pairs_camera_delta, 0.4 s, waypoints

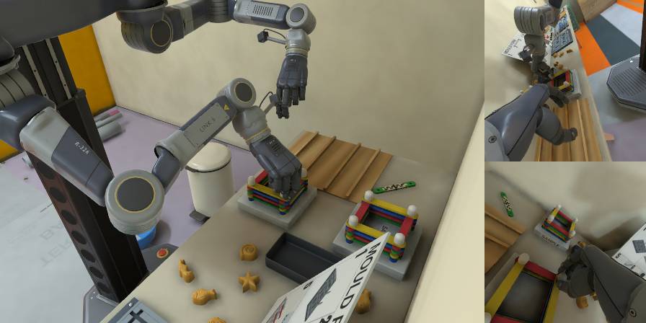R 96 66 796, 7 81 58, 74 34 -57, 11, tips 15 33 125, 24 58 126, 6 58 125, -10 40 64, -21 39 58. L 123 -149 976, 7 81 58, 32 -57 76, 53, tips 15 -13 124, 24 -81 126, 6 -80 125, -10 -41 66, -21 -39 59. Base. Camera 1397, -7 -81 -58

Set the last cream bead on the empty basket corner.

R: position x=+0 y=+0 z=+0 grip=+5 thumb thumb_x=+0 thumb_y=-3 thumb_z=+0 index index_x=+0 index_y=+4 index_z=+0 middle middle_x=+0 middle_y=+4 middle_z=+0 ring ring_x=+0 ring_y=+0 ring_z=+0 little little_x=+0 little_y=+0 little_z=+1 | L: position x=+0 y=+0 z=+0 rotation rx=+0.0 ry=+0.0 rz=+0.0 thumb thumb_x=+0 thumb_y=+0 thumb_z=+0 index index_x=+0 index_y=+0 index_z=+0 little little_x=-1 little_y=+0 little_z=+0 | base forward=+0 left=+0 turn_left=+0.0
